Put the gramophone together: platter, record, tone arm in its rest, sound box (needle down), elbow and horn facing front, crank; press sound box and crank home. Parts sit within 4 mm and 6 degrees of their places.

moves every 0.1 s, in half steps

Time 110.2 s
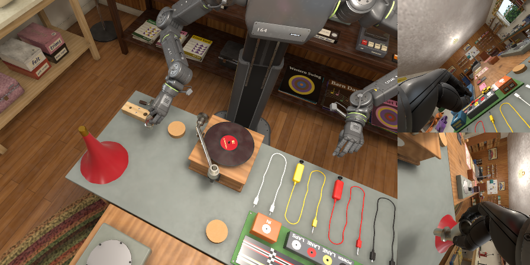C559 R463702388438579495497491400028t513518604i520557605m504559605r492536547l482535543e474667487 L625691348473579445534561571000t513464602i521459605m505460605r492465551l482466546e700629417

R574440386497446503500
R578438391497446503500
R582436396497446503500
R584434402499444503500
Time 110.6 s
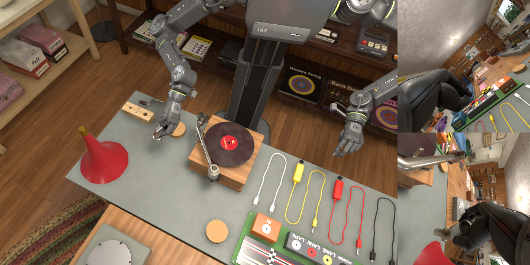C559 R475693371441577477525491404028t513518604i520557605m504559605r492536547l482535543e469666473 L625691348473579445534561571000t513464602i521459605m505460605r492465551l482466546e700629417

R588434407499444503500
R590434413499444503500
R593434420497446503500
R595436428497446503500
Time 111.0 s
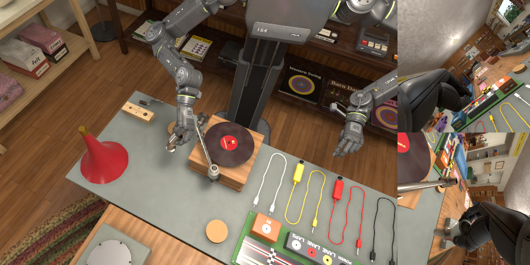C559 R489684356448576461551491415028t513518604i520557605m504559605r492536547l482535543e467664459 L625691348473579445534561571000t513464602i521459605m505460605r492465551l482466546e700629417

R596436436497446503500
R599438443499444503500
R600440452499444503500t500527491m501485494
R601446462499444503500
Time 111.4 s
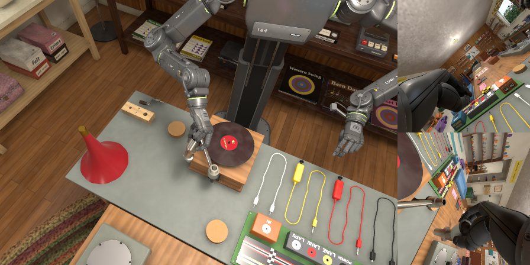C559 R504674346460575447574492433028t513518604i520557605m505560605r492536547l482535543e468661446 L625691348473579445534561571000t513464602i521459605m505460605r492465551l482466546e700628417

R598454471499448503500
R589474483498460501500
R578492491498472501500
R552504498
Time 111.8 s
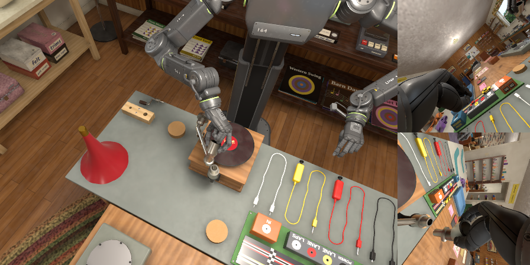C559 R518670342472574439587493452028t511518604i520557604m506560605r492536547l482535543e471660437 L625691348473579445534561571000t513464602i521459605m505460605r492465551l482466546e700628417

Lt501499500
hold
Rt503527491
hold
